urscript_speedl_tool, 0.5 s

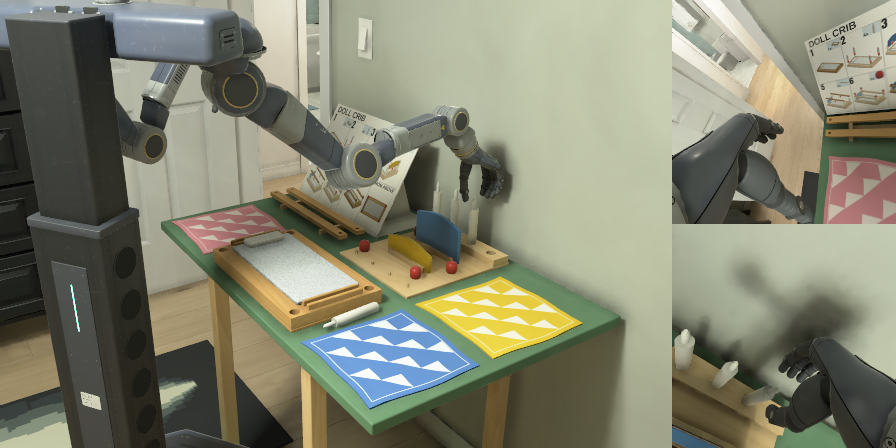R 344 621 1628, 0 100 0, 84 0 54, 46, tips 15 16 125, 21 77 125, 4 77 125, -13 78 122, -28 80 109. L -298 446 1864, 0 100 2, -37 2 -93, 96, tips 15 12 123, 21 -106 124, 4 -106 125, -13 -107 122, -28 -104 102. Base. Camera 783, 0 40 92, 100 0 0

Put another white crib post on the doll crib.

speedl(in_tool([0.000, 0.001, 0.086, 0.00, 0.00, 0.00]), a=5) # right
rq_move(132) # right
set_thumb([0.000, 0.000, 0.000]) # right
set_index([0.000, 0.000, 0.000]) # right
set_middle([0.000, 0.000, 0.000]) # right
set_ring([0.000, 0.000, 0.000]) # right
set_little([0.000, 0.000, 0.000]) # right
speedl(in_tool([0.000, 0.000, 0.000, 0.00, 0.00, 0.00]), a=5) # left
rq_move(0) # left
set_thumb([0.000, 0.000, 0.000]) # left
set_index([0.000, 0.000, 0.000]) # left
set_middle([0.000, 0.000, 0.000]) # left
set_ring([0.000, 0.000, 0.000]) # left
set_little([0.000, 0.000, 0.000]) # left
set_base([0.000, 0.000, 0.000])
